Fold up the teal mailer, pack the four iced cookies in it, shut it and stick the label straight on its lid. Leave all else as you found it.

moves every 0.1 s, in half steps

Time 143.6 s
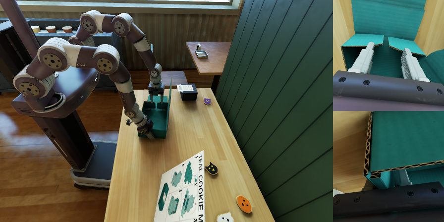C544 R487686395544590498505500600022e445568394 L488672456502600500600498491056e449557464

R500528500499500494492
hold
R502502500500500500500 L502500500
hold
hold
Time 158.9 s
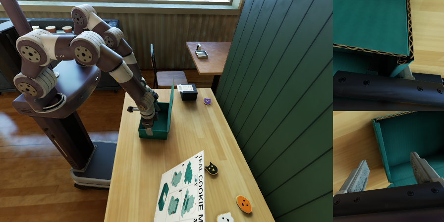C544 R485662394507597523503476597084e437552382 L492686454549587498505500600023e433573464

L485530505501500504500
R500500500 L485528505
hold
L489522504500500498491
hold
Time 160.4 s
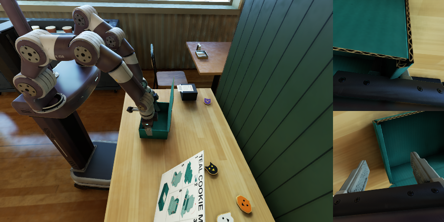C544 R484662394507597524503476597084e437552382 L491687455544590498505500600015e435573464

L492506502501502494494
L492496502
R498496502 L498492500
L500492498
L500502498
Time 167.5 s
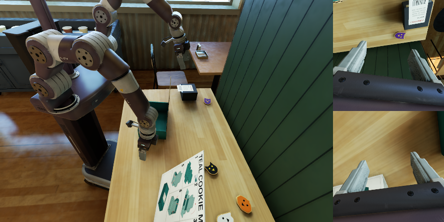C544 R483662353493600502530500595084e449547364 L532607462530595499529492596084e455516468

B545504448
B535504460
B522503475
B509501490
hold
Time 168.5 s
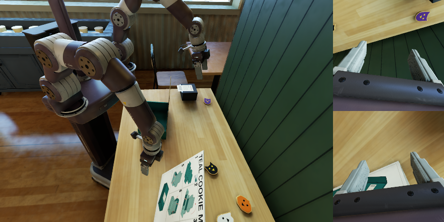C544 R488661339493600503542500591084e456547354 L550607440530595495540492591084e474516456

hold
L498502504e501512502
L511530521500492500500
L524562539498486501500
L534582552496482500500
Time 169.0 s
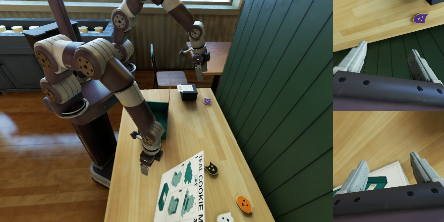C544 R488661339494600503542500591084e455548354 L553613444530595496536493593084e478520457

L539590558497480499500
L537592559497478499500
L535592560497478499500
L535592560497478499500
L537592559496478498500
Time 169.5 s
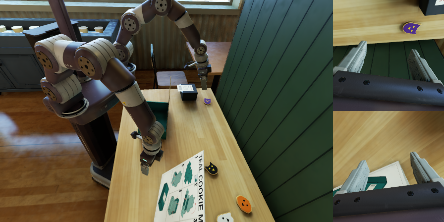C544 R488661339494600503542500591084e455548354 L562635458529596498519496598084e496534462

L537592559498478497500
L537592559499478498500
L537590559497480499500
L534588559497480499500
L531580554499480498500
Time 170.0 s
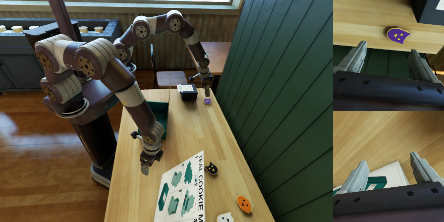C544 R488661339494600503542500591084e455548354 L573663475529596501498499600084e510555470

L525566543499484498500
L513536525
L503510508501496497500
hold
hold
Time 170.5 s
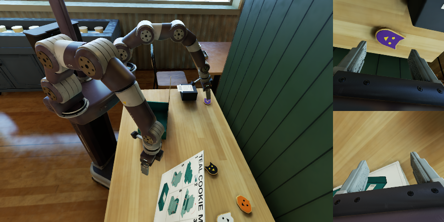C544 R488661339494600503542500591084e455548354 L577672481529596503490500600084e514564473

hold
hold
L500498500
L502496499
hold
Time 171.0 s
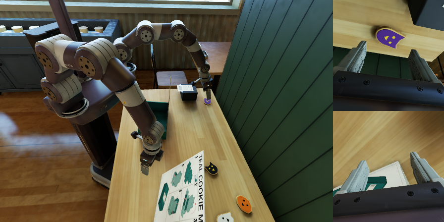C544 R488661339494600503542500591084e455548354 L577672481529596503490500600084e514564473

hold
L497498499
hold
L500500500500486500490
L503506501500462500500
L506512501498442501500
L507514500498430501500
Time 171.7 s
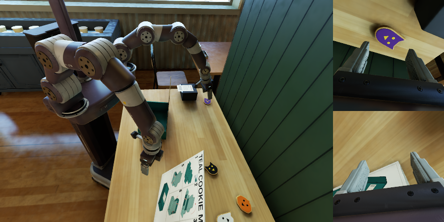C544 R488661339494600503542500591084e455548354 L578674481527596510467500594074e515567471

L507514500499426498500
L506514501501424497500
L506514501500424500500
L504514500500424500500
L503520498500428500500
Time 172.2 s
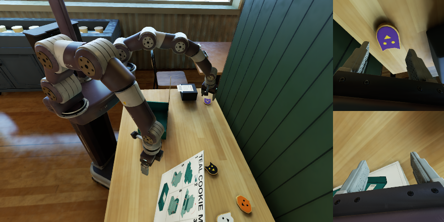C544 R488661339494600503542500591084e455548354 L580677481516596524418500557074e518578465

L503528498499436498500
L502536499499454498500
L500540500
L498532501502496499500
L497514499
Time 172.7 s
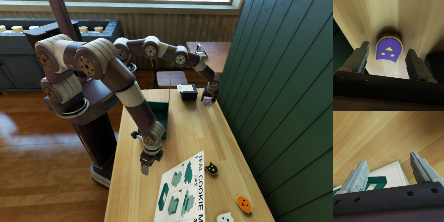C544 R488661339494600503542500591084e455548354 L581687481505596528402500520074e520594464

hold
hold
hold
hold
L497498499500500500497
L497498499500500500496
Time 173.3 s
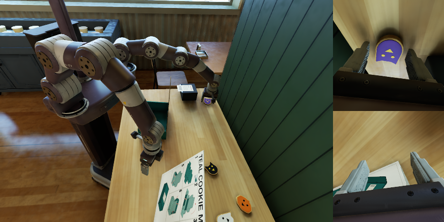C544 R488661339494600503542500591084e455548354 L581688481506596529402500520070e520594464

hold
L497496499499500498497
hold
L498496501500500500497
hold
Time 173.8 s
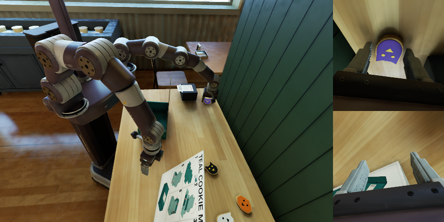C544 R488661339494600503542500591084e455548354 L581688481506596529402500520064e520594464

L497498499500500500497
hold
L497496499500500500497
hold
L497498499500500500497
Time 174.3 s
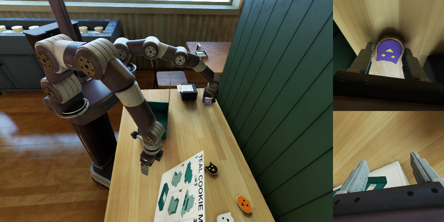C544 R488661339494600503542500591084e455548354 L581688481506596529402500520055e520594464

hold
L497498499500500500497
hold
L497496499500500500497
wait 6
R492496503 L497492499
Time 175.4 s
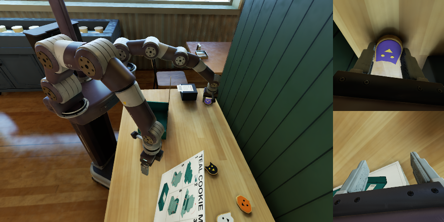C544 R488661339494600503542500591084e455548354 L581688481506596529402500520052e520594464

R463476516498500497500 L497468499
R433454532499500494500 L497442502
R412440543497500492500 L494426501
R404436546499500494500 L494424501
R410442542499500494500 L497424499
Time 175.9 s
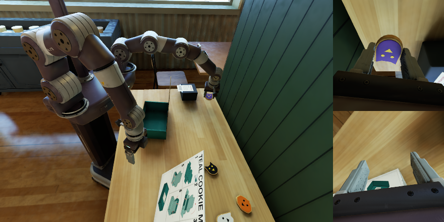C544 R471650347499600500542500591084e440533362 L581674481506596529402500520052e519581464

R425452535498500497500 L499422498501500497500
R456472520 L499408498501500490500
R483490506 L497394499501500483500
L497384499503498479500
L497382499504498476500
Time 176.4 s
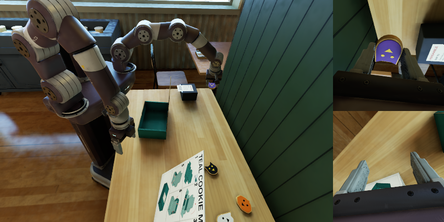C544 R461644352500600499542500591084e429526367 L581649481517594530403511520052e512558464

L497380499503500475500
L498380501503500475500
L498380501502500477500
L498382501502498477500
L498394501503498479500
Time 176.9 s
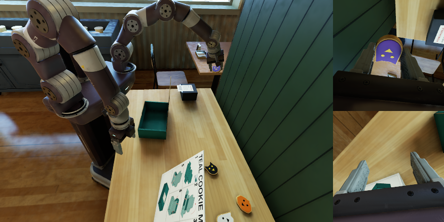C544 R461644352500600499542500591084e429526366 L581618481538587532408533520052e497536463

L497414499503500482500
L498450501
L498480501501500497500
hold
hold
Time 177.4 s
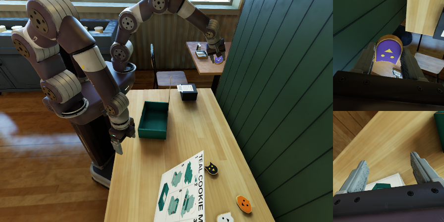C544 R461644352500600500542500591084e430526366 L581606481545583533411540521052e492531463

hold
B500498504
B499494511
B499490519
B498486527
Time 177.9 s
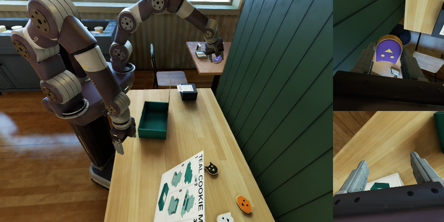C544 R462644352500600499539501592084e430526365 L579606485544583535410540518052e489531464

B498482535
B497478542
B497475549
B497472555
B498469561
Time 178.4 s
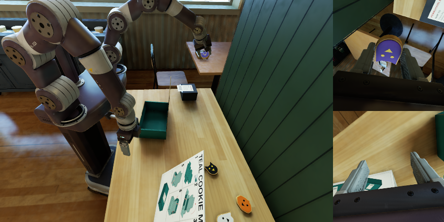C544 R468644351500600499523500597084e434526359 L561606501537583541408540503052e477531466

B497466567
B497463572
B497461576
B497459579
B497458581
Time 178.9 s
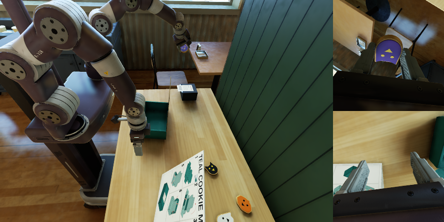C544 R478644352500600500496500600084e443526351 L527606521525583550411540478052e456531465

B497457583
B497457584
B497457585
L498498498 B497457584
B497457583
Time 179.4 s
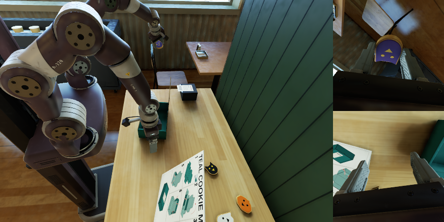C544 R488644356501600500466500594084e456526344 L483606533508583555422540452052e432531456

B497458581
B497460579
B497462575
B497464570
B497466565
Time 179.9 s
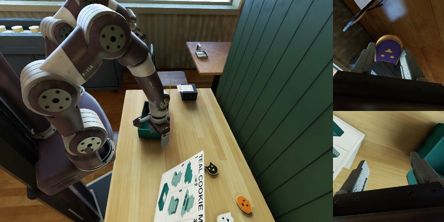C544 R497644362501600500441500580084e469526342 L442606530493583555439540432052e414531443

B497469560
B497473554
B497476547
B498479540
B498483533
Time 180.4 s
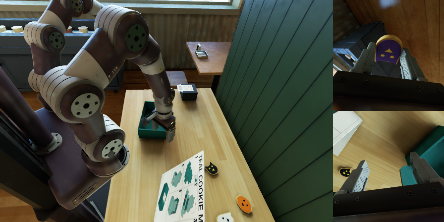C544 R501644368501600500426500568084e478526342 L415606522482583553453540421052e405531431

B498487526
B499491518
B500496509
hold
hold
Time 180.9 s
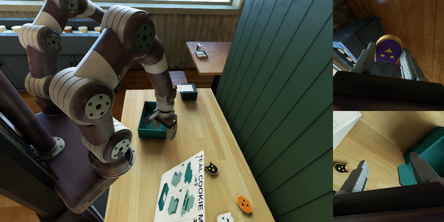C544 R502644370500600500423500563084e480526343 L407606519479583552457540419052e402531428

hold
hold
hold
hold
hold
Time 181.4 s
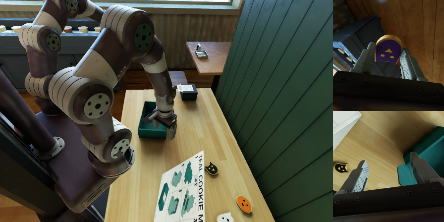C544 R502644370501600500423500563084e480526343 L407606519479583552457540419052e402531428

R528474479503504494500e502480483 Le500502500
R555448459504506490500
R569434447504508487500
R576430443505510486500
R579428443505510486500
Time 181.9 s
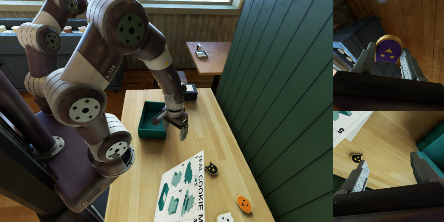C544 R515631360509600504426504568084e477519332 L407606519479583552457540419052e402531428

R579428443504510484500
R582426443502510483500
R582428440502510486500
R585438437502512486500
R587458434503512489500
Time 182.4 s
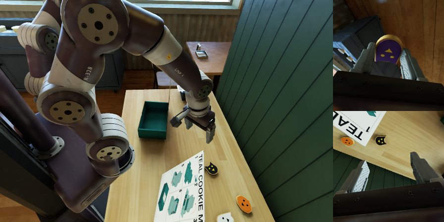C544 R537613345522597507434509574084e473515323 L407606519479583552457540419052e402531428

R587496434501512493500
R586532435500512500500
R576564443499512504500
R567584450499512507500
R560590454499510507500
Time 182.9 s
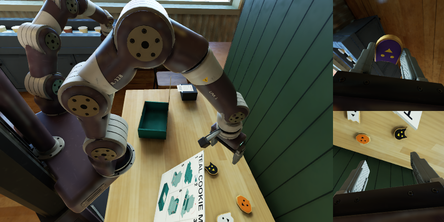C544 R558623330521598506442508581084e494522322 L408606519479583552457540419052e402531428

R557592455499510507500
R558592456499510507500
R558592456499510507500
R558592456499510507500
R558592456499510507500
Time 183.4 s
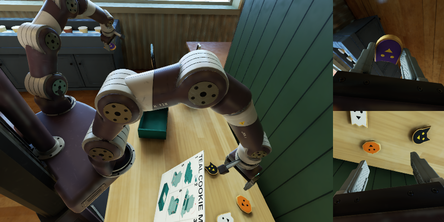C544 R574647319513599504449503586084e519541318 L408606519479583552457540419052e402531427

R558592456497510509500
R558590456499510507500
R550582462499508507500
R540566466499508504500
R524538481
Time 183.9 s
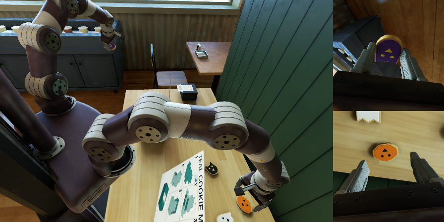C544 R588670308504600503456500590084e534566312 L408606519479583552457540419052e402531427

R507512493500502500500
hold
hold
hold
hold
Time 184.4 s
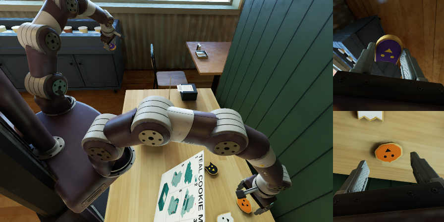C544 R589671307504600502456500590084e535569312 L408606519479583552457540419052e402531427

R499498501
hold
R499498501
hold
hold
Re511482500
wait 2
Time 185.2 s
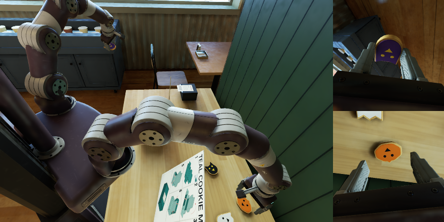C544 R590671308504600502456500590084e535569312 L408606519479583552457540419052e402531427

R507536501500506500509
R516572504500510500500
R511576503
R504558501500502497500
R497532500
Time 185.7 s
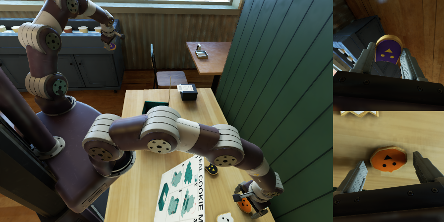C544 R592687308504600502460500592093e538583312 L408606519479583552457540419052e402531427

hold
R497498500
hold
R500498500500500500497
R499498499500500500496
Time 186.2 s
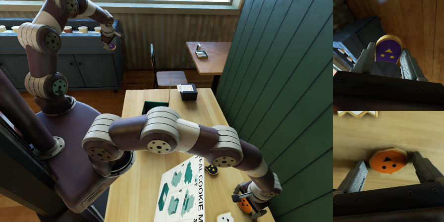C544 R592687308505600502460500592093e538584312 L408606519479583552457540419052e402531427

hold
R497496500500500500497
hold
R497498500500500500497
hold
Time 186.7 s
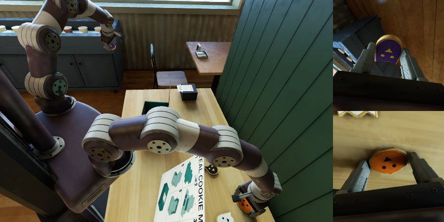C544 R592687308505600502460500592083e538584312 L408606519479583552457540419052e402531427

R497498500500500500497
hold
R499496499500500500497
hold
R497498500500500500497
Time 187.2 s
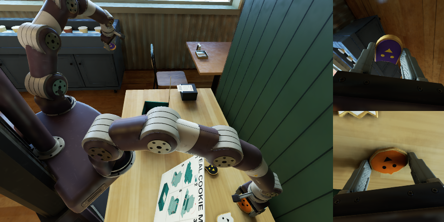C544 R592687308504600502461500592074e538584312 L408606519479583552457540419052e402531427

hold
R497498500500500500497
hold
R499498499501500499497
hold
